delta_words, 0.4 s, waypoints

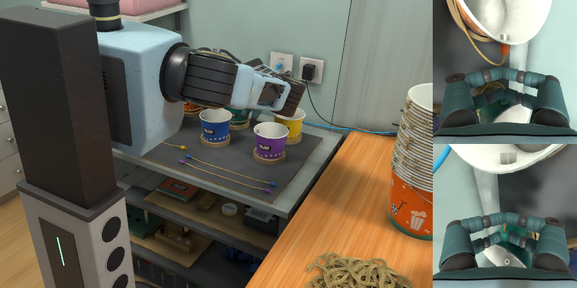R 146 637 1352, 13 86 49, -45 50 -74, 0, tips 19 -5 107, 19 5 106, -19 11 108, -19 -11 108. L 0 628 1430, 16 85 51, 44 -52 73, 0, tips 19 3 109, 19 -7 110, -19 -6 108, -19 5 108. Base. Camera 707, 0 50 87, 100 -1 0

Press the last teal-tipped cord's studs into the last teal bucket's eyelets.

R left 9 away 4 tipaway 0t500506495i500490492m500487490r500514489 L right 10 down 1 near 5 tipaway 0t500491493i500516486m500512490r500488490 B500500500
